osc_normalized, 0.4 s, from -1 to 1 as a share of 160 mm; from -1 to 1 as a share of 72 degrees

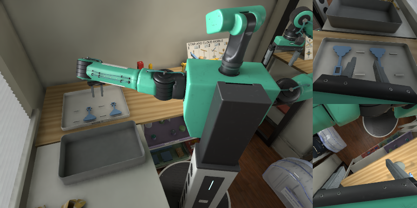R 260 -296 468, 0 -1 -100, 0 100 -1, 110. L 331 700 118, -73 -22 -64, -28 96 -1, 46. Base. Camera -594 240 890, 75 5 -66, 9 -100 2

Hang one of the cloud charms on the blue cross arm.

[0.001, 0.003, 0.001, 0.000, 0.000, 0.000, -1.00, -0.148, 0.382, -0.249, -0.025, 0.078, 0.088, 0.16, 0.000, 0.000, 0.000]
